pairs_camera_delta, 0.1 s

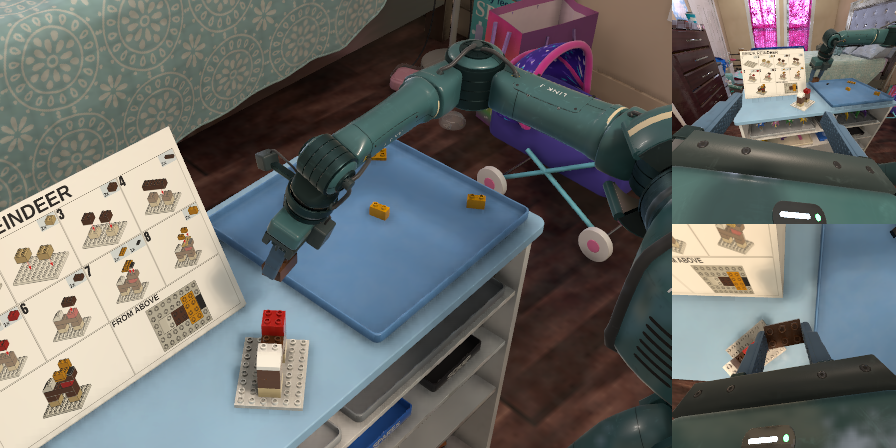R -79 49 1337, -32 60 73, 48 -56 67, 46. L 114 300 843, -61 -46 64, 77 -18 61, 110. Base. Camera 1039, 2 -76 -65

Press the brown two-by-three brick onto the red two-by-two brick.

R: position x=-3 y=+14 z=-24 rotation rx=+0.1 ry=-7.2 rz=-6.1 grip=-10 | L: position x=+0 y=+0 z=+0 | base forward=+0 left=+0 turn_left=+0.0
